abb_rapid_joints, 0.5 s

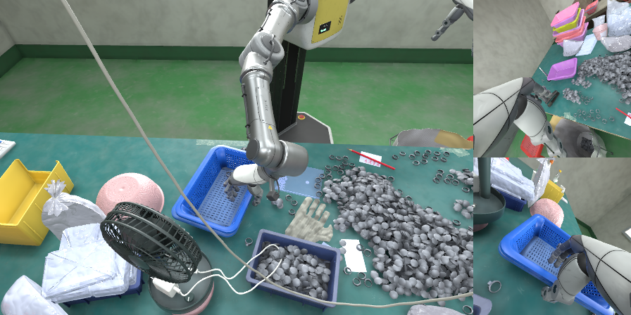R joints 67 78 -94 31 -92 95 -60, 471 -799 834, 0 -1 -100, -90 -43 0, 50, tips 13 18 134, 25 83 135, 6 84 135, -11 84 131. L joints 107 31 -65 80 -107 93 -110, 621 -91 1121, 0 0 -100, -100 0 0, 104, tips 9 10 133, 25 -112 135, 6 -113 135, -11 -113 131. Torso joints 622. Camera 857 -1126 1559, -53 42 -73, 65 76 -3
T_ROB_R: MoveAbsJ [66.6,78.0,-94.3,31.5,-92.0,95.3,-60.0], vmax, fine, tool0;
T_ROB_R: g_MoveTo 49.7;
T_ROB_R: Set_thumb [13.2,17.6,133.6];
T_ROB_R: Set_index [25.4,83.5,135.2];
T_ROB_R: Set_middle [6.4,83.6,135.1];
T_ROB_R: Set_ring [-11.2,83.8,131.3];
T_ROB_L: MoveAbsJ [107.5,30.5,-65.2,79.5,-107.3,92.7,-109.7], vmax, fine, tool0;
T_ROB_L: g_MoveTo 103.7;
T_ROB_L: Set_thumb [8.8,9.9,133.1];
T_ROB_L: Set_index [24.9,-112.5,134.8];
T_ROB_L: Set_middle [6.5,-112.6,135.3];
T_ROB_L: Set_ring [-11.4,-113.2,131.3];
Set_torso [621.9];

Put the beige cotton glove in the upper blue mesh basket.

T_ROB_R: MoveAbsJ [73.6,84.0,-95.0,44.8,-97.8,94.5,-64.0], vmax, fine, tool0;
T_ROB_R: g_MoveTo 46.4;
T_ROB_R: Set_thumb [13.2,20.8,133.7];
T_ROB_R: Set_index [24.4,82.5,135.2];
T_ROB_R: Set_middle [6.4,82.6,135.1];
T_ROB_R: Set_ring [-11.2,82.8,131.3];
T_ROB_L: MoveAbsJ [107.5,30.5,-65.2,79.4,-107.3,92.7,-109.8], vmax, fine, tool0;
